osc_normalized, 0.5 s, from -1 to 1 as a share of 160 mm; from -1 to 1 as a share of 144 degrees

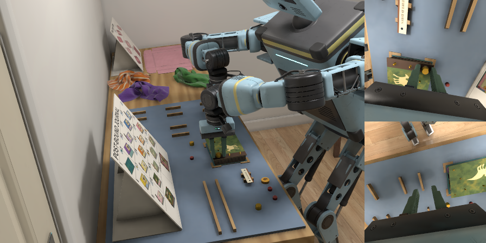R 387 -147 103, 0 0 -100, 30 95 0, 32. L 514 52 54, 0 1 -100, 94 -35 0, 26. Base. Camera 1072 1084 763, -35 -83 -44, -90 43 -9

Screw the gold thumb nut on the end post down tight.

[0.000, 0.000, 0.000, 0.000, 0.000, 0.000, 0.41, 0.000, -0.001, -0.002, 0.000, 0.000, -0.167, 0.84, 0.000, 0.000, 0.000]
